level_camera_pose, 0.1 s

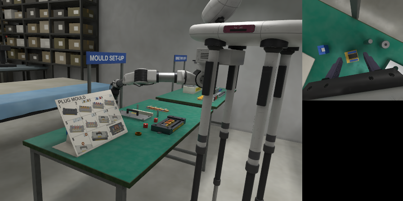R -299 472 1576, -26 97 -5, -19 0 98, 64. Base. Camera 523, 1 22 98, 100 -6 0
R425618644474597495481500598064 B500500500

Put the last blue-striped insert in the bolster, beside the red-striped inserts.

R425622643475597494481501598064
